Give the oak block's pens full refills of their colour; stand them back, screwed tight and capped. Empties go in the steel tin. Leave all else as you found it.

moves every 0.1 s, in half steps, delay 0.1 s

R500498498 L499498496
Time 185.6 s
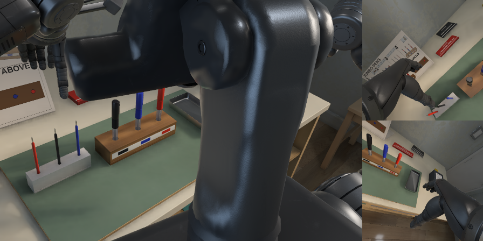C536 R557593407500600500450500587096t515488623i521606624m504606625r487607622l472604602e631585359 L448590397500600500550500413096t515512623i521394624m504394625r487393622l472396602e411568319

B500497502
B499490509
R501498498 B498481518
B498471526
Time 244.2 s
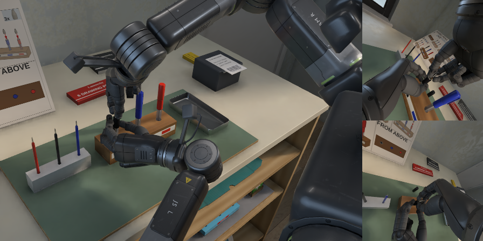C536 R478611402501600501460500592002t515537624i525555626m506553624r490540560l479540554e546541427 L478620400453521586588500548009t515466624i523443625m506443625r490457556l478458551e494645308

R502498500498392500500i497492497l500501498
R502496500500394500500e567536568
R502498500500400500500r499501499l500501499
R500498500498404500500e547542546
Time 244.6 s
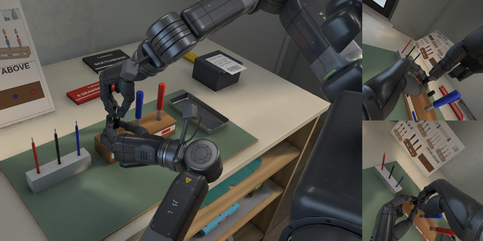C536 R478611402501600501408500540001t515538624i524555626m506553624r491541558l479541552e560546442 L478620400453521586588500548009t515466624i523443625m506442625r490457556l478458551e494645308

R500498500498410500500
R500498500498414500500i498491497r500501499
R500498500498418499500e503548520
R500498498498416499500
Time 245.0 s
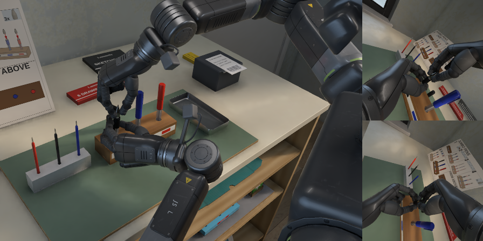C536 R478610402500600501405501469001t515538624i524556626m506553624r490542557l478542551e567558451 L478620400453521586588500548009t515466624i523443625m506442625r490457556l478458551e494645308

R500498498500412500500
R501500498500404500500e455556493
R501498498500398500500
R499498496500394500500
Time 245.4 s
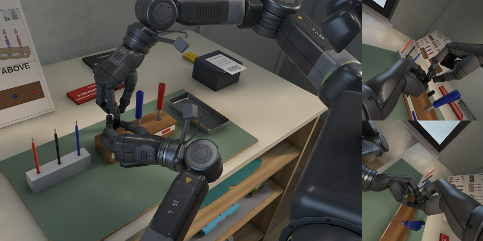C536 R478610402500600501434501425001t515538624i524555626m506553624r490542556l478542551e563566451 L478620400453521586588500548009t515466624i523443625m506442625r490457556l478458551e494645308

R499498496500392500500e413526448
R501498496500392498500t500510496m501498499r500501499
R501498498500394498500
R503496497500422500500e438498441
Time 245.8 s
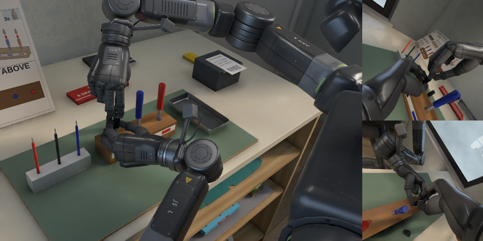C536 R477610402500600500503500400001t514538624i524555626m506553624r490542556l478542551e547572442 L478620400453521586588500548009t515466624i523443625m506443625r490457556l478458551e494645308

R503494497502464500500
R504492499t502510497m500498499
R502492500t502508498i499494498m500499500
R502494500502500500500
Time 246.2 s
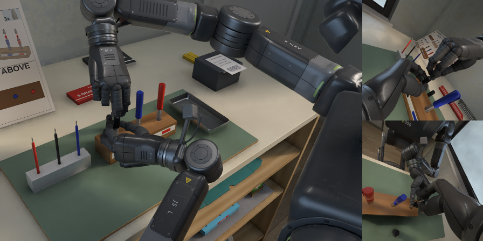C536 R478610402500600500537500407002t513537624i524554626m507554625r490543556l478542551e539572434 L478620400453521586588500548009t515466624i523443625m506443625r490457556l478458551e494645308

hold
Rt502507498m499497498
hold
hold
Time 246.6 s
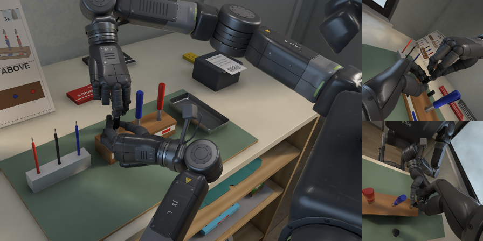C536 R478609402500600500538500407002t513537624i525554626m506554625r490543556l478542551e539571434 L478620400453521586588500548009t515466624i523443625m506443625r490457556l478458551e494645308

hold
hold
R501480498500508500500t503506499m500499500r500500501 Lt501488496i499506498m500504498
R500462498500520500500t503505499l500500501 Lt500497500i500501500m500501500
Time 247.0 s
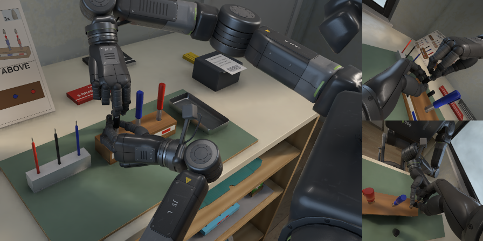C536 R478609402500600500537500407001t513537624i525554626m506554624r490543556l478542551e539571434 L478620400453521586588500548009t515466624i523443625m506443625r490457556l478458551e494645308

R496450501500532502500i498495498r500499502 Lt500501500i500499500m500499500
R493452506500542502500t502505499l500499502 Lt500501500i500499500m500499500
R481466515500556500500t501504499i498496499r500499502e528480520 Lt500502500i500498500m500498500
R468486522500572500500m501500500r500500502l501499502e529484524 Lt500502500i500498500m500497500
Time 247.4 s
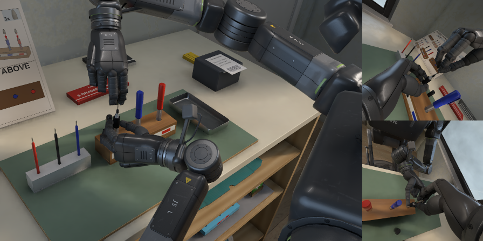C536 R477601402500600501518501402002t514537625i524554626m506554625r490542558l478541552e542568436 L478620400453521586588500548012t515469625i523441625m506441625r490457556l478458551e494645308

R459496527500582500500e533490527 Lt500505500i500494500m500492500r500501502l500501501
R456500530500588502500i499495498e536492528 Lt500504500i500494500r500503503l501502505
R454500530500590502500t501505499e537486524 Lr500501505l501501504
R456504530500588502500e533482518 Lr500501503l501502504
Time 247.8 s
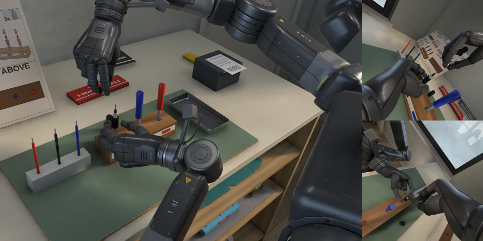C536 R469600408501600501464501407003t514536625i524555626m507554625r490542559l479540554e549565441 L478621400453521586588500548022t515473625i523436625m506435625r490458557l478459552e494645308

R465534523500572502500t501506498e522494515 Li500499500r500499505l500501504
R475568517500552502500 Lr500501505l500501504
R487596507500528502500 Lr500501505
R496604501 Lr500500502
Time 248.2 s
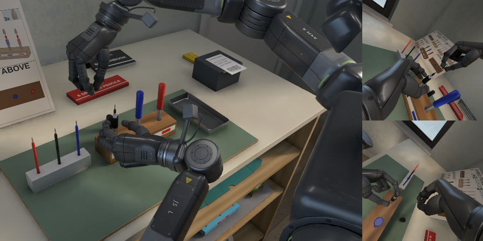C536 R461606413501600500423501436003t514537624i524555626m507554625r490542560l479540554e553564445 L478621400453521586588500548025t514473625i523434625m506433625r490459563l478461558e494645308

R500604498t502504499e500548508 Lr500500501l501500501
R501596498e495542503
R501578498
R501558498t501504499r500499501
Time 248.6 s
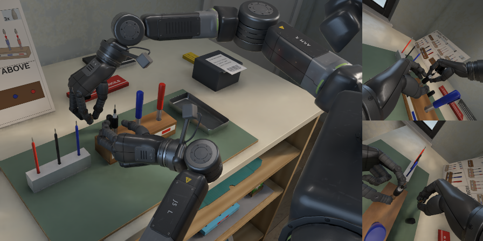C536 R461627414500600500420500439003t514536624i524555626m507554625r490542560l479540554e553573447 L478620401453521586588500548025t514473625i523434625m506433625r490460566l479461559e494645308

R502536500
R502520500
R501508498
hold
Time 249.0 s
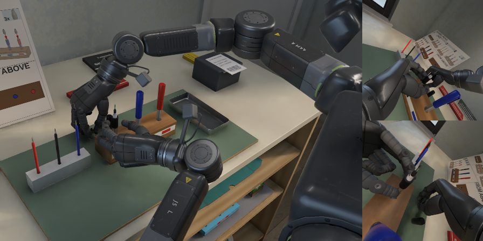C536 R461637414500600500421500439003t514536624i524555626m507554625r490541560l479540554e553578447 L478620401453521586588500548025t514473625i523434625m506433625r490460566l479461560e494645308

hold
hold
hold
Rt501502499i499498499
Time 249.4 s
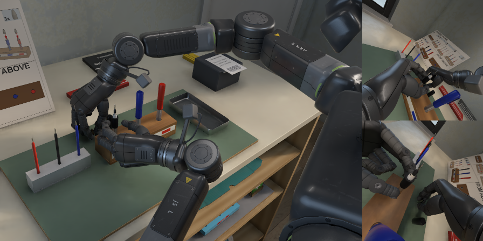C536 R461637414500600500421500439003t514536625i524554626m507554625r490541560l479540554e553578447 L478620401453521586588500548025t514473625i523434625m506433625r490460566l479461560e494645308

Rt500501500i500501500
Rt500499500m500501500
Rt500498500i500502500m500502500
Rt500498500i500502500m500503500
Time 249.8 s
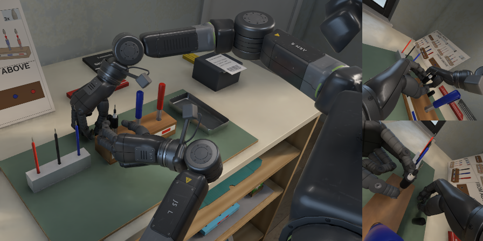C536 R461637414500600500421500439005t514535625i525556626m507554625r490541560l479540554e553578447 L478621401453521586588500548025t514473625i523434625m506433625r490460566l479461560e494645308

R501496498t500497500i500503500m500504500
R501486498t500496500i500507500m500507500r500500502l500500502
R501474498t501498500i499505500
R500466498r500500503
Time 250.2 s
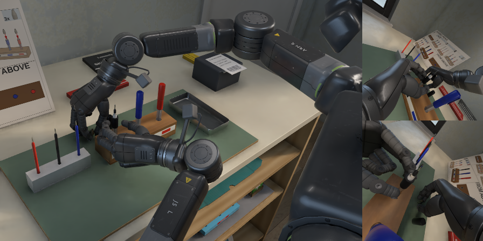C536 R461637413500600500421500439012t514532625i524559626m507559625r490541561l479540555e553578447 L478621400453521586588500548025t514473625i523434625m506433625r490460566l479461560e494645308

R500462498l500500502
R501456498r500500502e497474497
R501450498r500500502l500500502
R501454498
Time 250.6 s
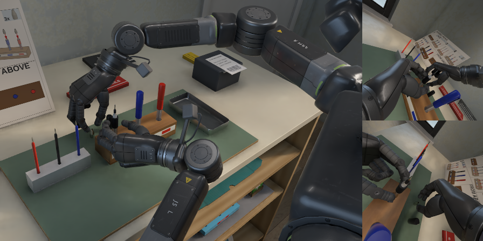C536 R461629414500600500420500439016t515531625i524562626m507563625r490541564l479540557e554574447 L478621401453521586588500548025t514473625i523434625m506433625r490460566l479461560e494645308

R501464498
R501478498r500499501l500499501
hold
hold
